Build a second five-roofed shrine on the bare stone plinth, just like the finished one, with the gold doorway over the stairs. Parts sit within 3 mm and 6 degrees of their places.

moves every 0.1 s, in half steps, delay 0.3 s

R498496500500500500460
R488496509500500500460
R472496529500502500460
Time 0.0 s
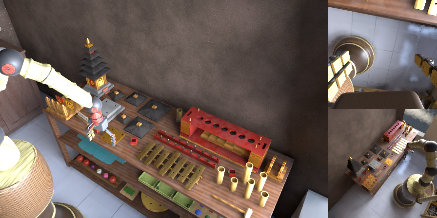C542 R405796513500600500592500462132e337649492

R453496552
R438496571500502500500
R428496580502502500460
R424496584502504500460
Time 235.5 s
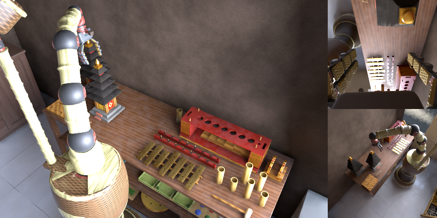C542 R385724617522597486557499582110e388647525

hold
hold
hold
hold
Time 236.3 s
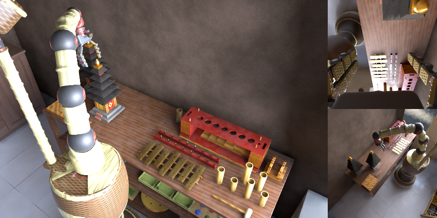C542 R386723610522596485557500582110e389642517

hold
hold
hold
hold
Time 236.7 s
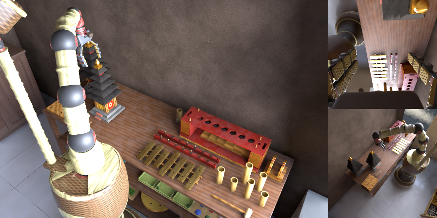C542 R386723610522596485557500582110e389642517

hold
hold
hold
hold
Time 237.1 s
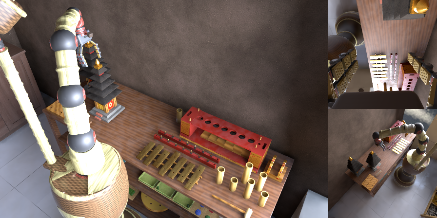C542 R386723610522596485557500582110e389642517

done
